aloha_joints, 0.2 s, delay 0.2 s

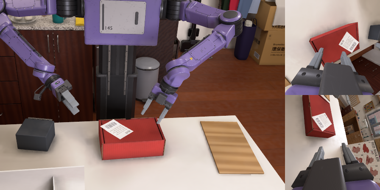R joints 98 86 37 131 -63 12 -128, 422 -201 155, 64 61 -47, 58 2 82, 60. L joints 95 43 67 101 -60 -60 42, 498 96 165, 2 -38 -93, -42 -84 34, 59. Torso joints 830. Base. Camera 1526 -122 873, -85 15 -51, 13 99 7
[1.658, 0.751, 1.162, 1.766, -1.051, -1.039, 0.727, 0.63, 1.716, 1.509, 0.637, 2.283, -1.094, 0.209, -2.241, 0.64, 0.830, 0.000, 0.000, 0.000]

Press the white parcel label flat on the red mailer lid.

[1.667, 0.846, 1.194, 1.677, -0.923, -1.151, 0.564, 0.64, 1.707, 1.505, 0.642, 2.278, -1.122, 0.213, -2.215, 0.64, 0.832, 0.000, 0.000, 0.000]
